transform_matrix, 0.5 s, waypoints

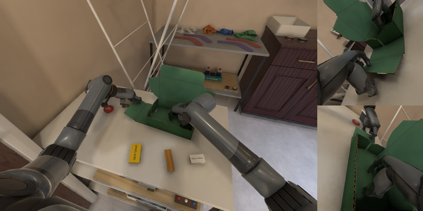R 586 68 819, 1 0 -100, 57 82 1, 29, tips 17 15 123, 26 77 125, 6 44 75, -13 40 66. L 638 338 817, 23 -10 -97, -53 82 -21, 24, tips 18 -18 108, 27 -75 109, 6 -44 75, -13 -40 67. Base. Head 17 45. Camera 124 23 1384, 68 21 -70, 29 -96 0
right matrix: -0.821 0.571 0.009 0.586 0.572 0.821 0.001 0.068 -0.006 0.006 -1.000 0.819; gripper: 0.029; thumb: 0.017 0.015 0.123; index: 0.026 0.077 0.125; middle: 0.006 0.044 0.075; ring: -0.013 0.040 0.066
left matrix: -0.814 -0.532 0.233 0.638 -0.564 0.820 -0.100 0.338 -0.138 -0.213 -0.967 0.817; gripper: 0.024; thumb: 0.018 -0.018 0.108; index: 0.027 -0.075 0.109; middle: 0.006 -0.044 0.075; ring: -0.013 -0.040 0.067
base: 0.000 0.000 0.000
head: 0.299 0.782

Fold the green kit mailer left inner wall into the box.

right matrix: -0.819 0.574 0.002 0.586 0.574 0.819 -0.004 0.068 -0.004 -0.003 -1.000 0.803; gripper: 0.027; thumb: 0.020 0.020 0.124; index: 0.027 0.083 0.125; middle: 0.006 0.044 0.074
left matrix: -0.806 -0.544 0.233 0.637 -0.579 0.807 -0.118 0.313 -0.124 -0.230 -0.965 0.807; gripper: 0.025; index: 0.026 -0.075 0.109; middle: 0.006 -0.044 0.074
